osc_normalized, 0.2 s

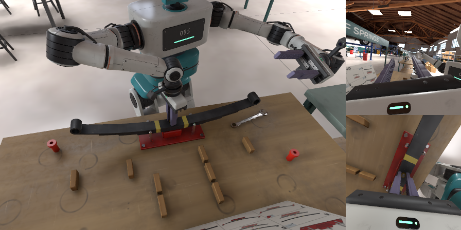R 343 -178 88, -1 3 -100, -100 5 1, 16. L 546 82 392, -13 -96 25, -94 20 27, 62. Base. Camera 795 -483 743, -54 37 -75, 54 84 3

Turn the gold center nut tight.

[0.000, 0.000, 0.000, 0.000, 0.000, 0.000, 0.57, 0.000, 0.000, 0.000, 0.000, 0.000, 0.000, 0.02, 0.000, 0.000, 0.000]
